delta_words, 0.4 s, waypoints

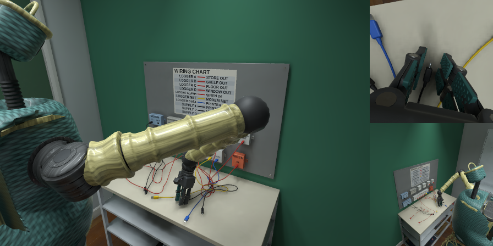R -33 737 887, -21 97 -12, -50 0 87, 28. Camera 766, -1 34 94, 100 2 0

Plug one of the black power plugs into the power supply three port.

R right 5 up 5 away 2 tipaway 1 tipright 1 close 5
